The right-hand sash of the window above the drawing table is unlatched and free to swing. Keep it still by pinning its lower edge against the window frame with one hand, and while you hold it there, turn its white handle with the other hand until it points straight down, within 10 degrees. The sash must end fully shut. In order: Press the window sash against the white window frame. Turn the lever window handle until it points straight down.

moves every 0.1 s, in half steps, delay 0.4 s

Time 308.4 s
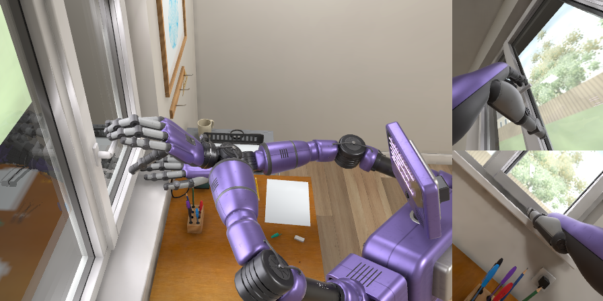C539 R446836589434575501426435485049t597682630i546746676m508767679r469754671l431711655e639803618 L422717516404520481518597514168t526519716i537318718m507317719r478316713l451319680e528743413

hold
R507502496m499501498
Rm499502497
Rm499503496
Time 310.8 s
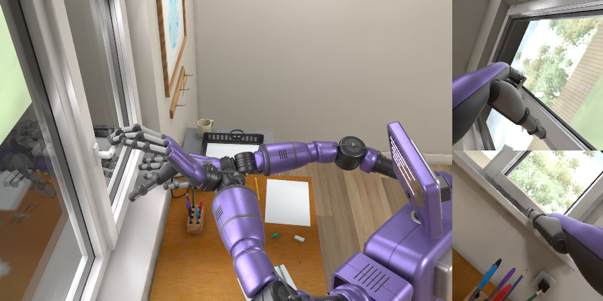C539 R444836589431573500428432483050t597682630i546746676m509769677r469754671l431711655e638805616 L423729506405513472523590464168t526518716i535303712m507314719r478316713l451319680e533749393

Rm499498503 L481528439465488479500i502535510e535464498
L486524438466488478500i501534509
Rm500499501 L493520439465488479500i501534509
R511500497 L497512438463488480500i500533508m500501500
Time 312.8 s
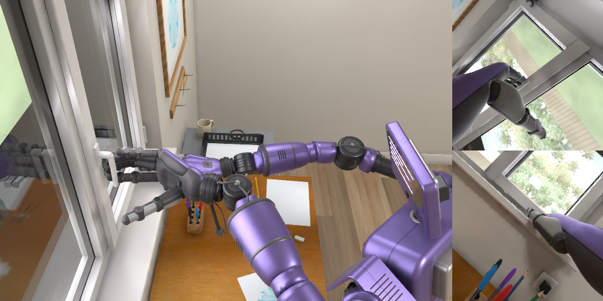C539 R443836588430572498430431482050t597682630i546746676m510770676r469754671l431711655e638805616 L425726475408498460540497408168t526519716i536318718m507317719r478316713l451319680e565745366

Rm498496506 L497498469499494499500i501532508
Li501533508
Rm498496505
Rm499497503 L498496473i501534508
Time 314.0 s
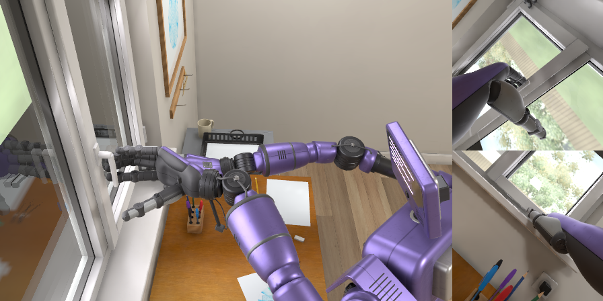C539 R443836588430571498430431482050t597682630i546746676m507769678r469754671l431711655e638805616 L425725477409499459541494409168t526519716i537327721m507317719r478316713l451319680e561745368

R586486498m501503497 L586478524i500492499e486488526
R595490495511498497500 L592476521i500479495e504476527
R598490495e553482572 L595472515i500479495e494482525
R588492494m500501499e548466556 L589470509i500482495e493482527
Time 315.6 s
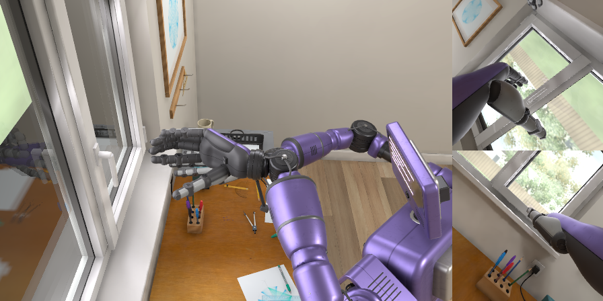C539 R477830587434575501426435486050t597682630i546746676m508769678r469754671l431711655e658805647 L458718488409498458542493409168t526519716i537322720m507317719r478316713l451319680e565738372

hold
hold
hold
hold
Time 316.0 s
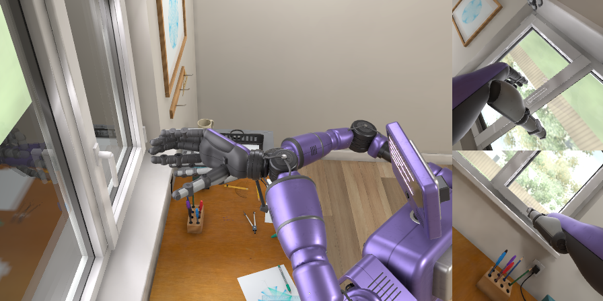C539 R477830587434575501425435486050t597682630i546746676m508769678r469754671l431711655e658805647 L458718488409498458542493409168t526519716i537322720m507317719r478316713l451319680e565738372

hold
hold
hold
hold
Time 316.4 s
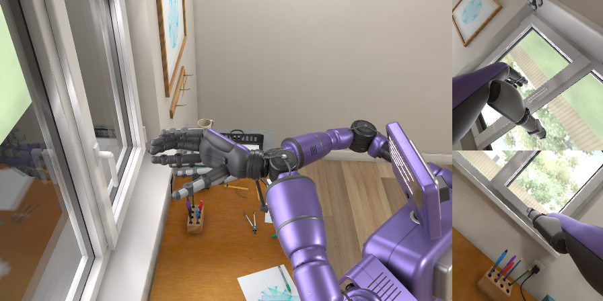C539 R477830587434575501425435486050t597682630i546746676m508769678r469754671l431711655e658805647 L458718488409498458542493409168t526519716i537322720m507317719r478316713l451319680e565738372

hold
hold
hold
hold
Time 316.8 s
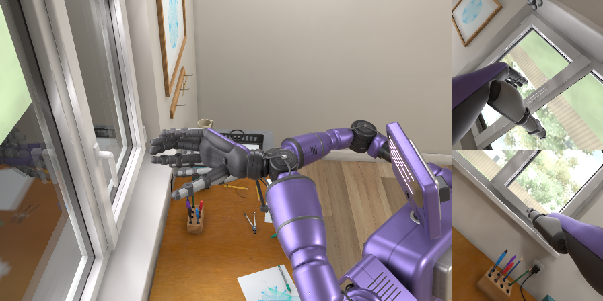C539 R477830587434575501425435486050t597682630i546746676m508769678r469754671l431711655e658805647 L458718488409498458542493409168t526519716i537322720m507317719r478316713l451319680e565738372

done
